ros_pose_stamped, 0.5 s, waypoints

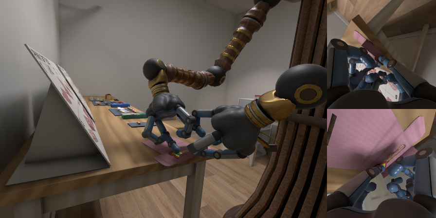R 615 -56 21, -13 51 -85, -22 82 53, 14, tips 0 1 178, 35 0 132, 0 35 132, -34 0 132. L 563 -12 29, 24 -68 -69, -23 65 -72, 17, tips 0 2 180, 34 0 132, 0 -34 133, -34 0 132. Camera 841 352 211, -39 -91 -15, -92 38 7
right_pose: {position: {x: 0.6153, y: -0.0563, z: 0.0215}, orientation: {x: 0.127, y: -0.953, z: -0.272, w: 0.034}}
right_gripper: {position: 0.0137}
right_thumb: {thumb_x: 0.0000, thumb_y: 0.0012, thumb_z: 0.1777}
right_index: {index_x: 0.0345, index_y: 0.0002, index_z: 0.1318}
right_middle: {middle_x: -0.0001, middle_y: 0.0345, middle_z: 0.1318}
right_ring: {ring_x: -0.0340, ring_y: 0.0002, ring_z: 0.1323}
left_pose: {position: {x: 0.5630, y: -0.0120, z: 0.0289}, orientation: {x: -0.157, y: 0.907, z: -0.385, w: 0.068}}
left_gripper: {position: 0.0165}
left_thumb: {thumb_x: 0.0000, thumb_y: 0.0022, thumb_z: 0.1800}
left_index: {index_x: 0.0343, index_y: -0.0003, index_z: 0.1322}
left_middle: {middle_x: -0.0001, middle_y: -0.0339, middle_z: 0.1326}
left_ring: {ring_x: -0.0343, ring_y: 0.0002, ring_z: 0.1318}

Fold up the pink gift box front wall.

right_pose: {position: {x: 0.6136, y: -0.0541, z: 0.0159}, orientation: {x: 0.127, y: -0.954, z: -0.271, w: 0.035}}
right_gripper: {position: 0.0313}
right_thumb: {thumb_x: 0.0000, thumb_y: -0.0165, thumb_z: 0.1855}
right_index: {index_x: 0.0346, index_y: 0.0002, index_z: 0.1317}
right_middle: {middle_x: 0.0000, middle_y: 0.0346, middle_z: 0.1318}
right_ring: {ring_x: -0.0339, ring_y: 0.0002, ring_z: 0.1318}
left_pose: {position: {x: 0.5677, y: -0.0256, z: 0.0297}, orientation: {x: -0.157, y: 0.906, z: -0.386, w: 0.068}}
left_gripper: {position: 0.0119}
left_thumb: {thumb_x: 0.0000, thumb_y: -0.0020, thumb_z: 0.1770}
left_index: {index_x: 0.0344, index_y: -0.0003, index_z: 0.1321}
left_middle: {middle_x: -0.0002, middle_y: -0.0340, middle_z: 0.1325}
left_ring: {ring_x: -0.0344, ring_y: 0.0003, ring_z: 0.1317}
